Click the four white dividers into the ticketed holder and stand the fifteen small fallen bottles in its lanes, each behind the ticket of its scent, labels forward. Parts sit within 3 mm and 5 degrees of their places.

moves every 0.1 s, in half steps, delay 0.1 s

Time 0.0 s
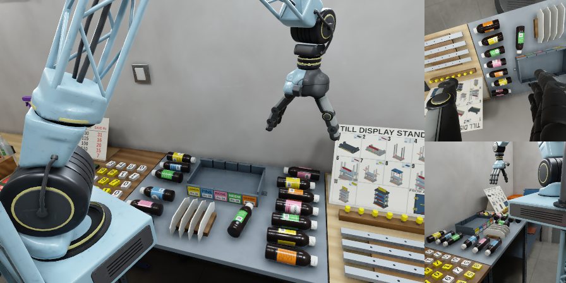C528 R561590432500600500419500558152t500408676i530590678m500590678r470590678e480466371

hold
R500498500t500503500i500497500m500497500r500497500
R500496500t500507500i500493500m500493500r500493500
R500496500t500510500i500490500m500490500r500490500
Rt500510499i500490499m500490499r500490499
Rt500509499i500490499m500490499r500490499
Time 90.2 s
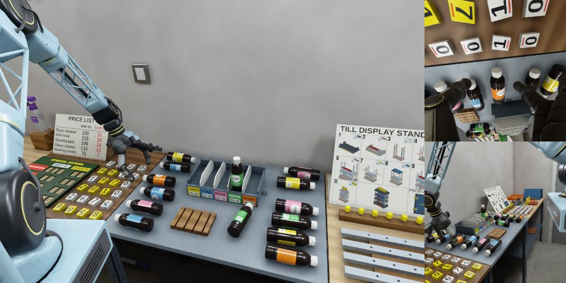C528 R411660498534594499539487591086t500438676i530624657m500548678r470623658e371504430

Rt500509500m500488500
Rt500510500m500488500
Rt500510500m500495500
Rt500511500m500495500
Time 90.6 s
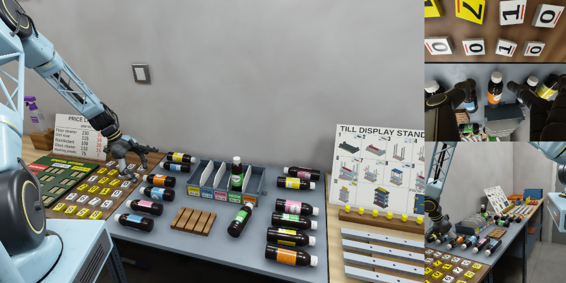C528 R410663498537593502529486595063t500448676i530624657m500534678r470623658e368506430

Rt500512500m500497500
Rt500512500
Rt500512500
Rt500502499i500500501m500496499r500501499
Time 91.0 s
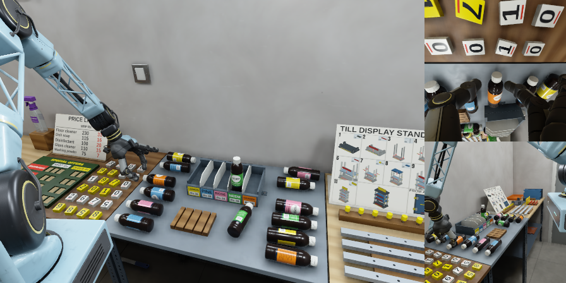C528 R410663498537593502530486594045t500460676i530624657m500529678r470623658e368506430

Rt500505498i500496504m500489497r500499501
Rt500502500i500500501m500501500r500501499
Rt500504501m500503501
R505510502t500503501i500502498r500502498
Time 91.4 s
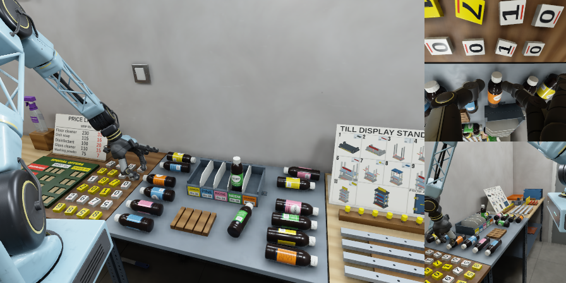C528 R410663498537593502530486594033t500466675i530623659m500522676r470623659e368506430

R513526506t500502499i500499500m500496499r500501499
R519540506t500501500i500501499m500499500r500502498
R520544504t500503500
R513532502t500502500m500498500r500502498
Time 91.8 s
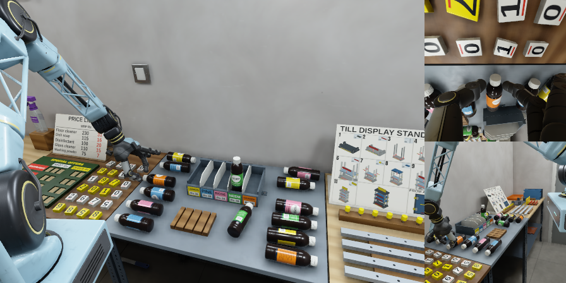C528 R412668499537593502530486594032t500469675i530620661m500525677r470622660e369510433

R507518502t500500501m500500501r500503497
Rt500503500i500503497m500497500
Rt500504500m500496500
Rt500505500
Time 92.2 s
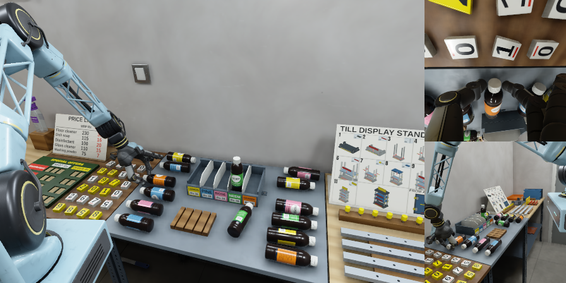C528 R414672500537593502530486594031t500470676i530622659m500525678r470621660e370513435

Rt500505500m500497500
Rt500501500r500503497
Rt500503499i500501499m500493498r500501499
Rt500506498i500497503m500488496r500496503
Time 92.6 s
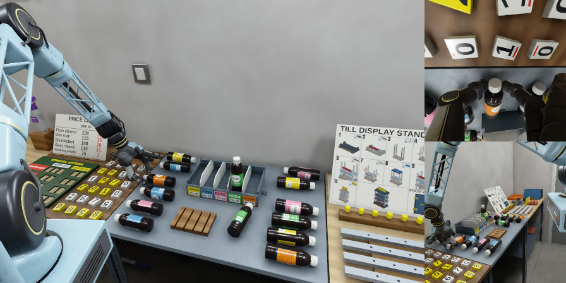C528 R414672499537593502530486594024t500474676i530621660m500522678r470621660e370513435

R502496499i500493506r500493505
R504486499t500508497i500492506m500489496r500493506
R509468497501502502500i500492506r500496503
R517448494502504506500i500494504r500498501
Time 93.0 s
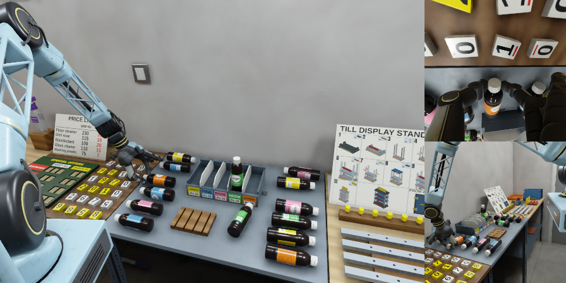C528 R415671499537593502530486594022t500474676i530615665m500520678r470611668e370512435

R530430490503504508500i500494504
R544418485501504510500r500497502
R555416481500504513500i500495503r500495503
R568424477499504515500
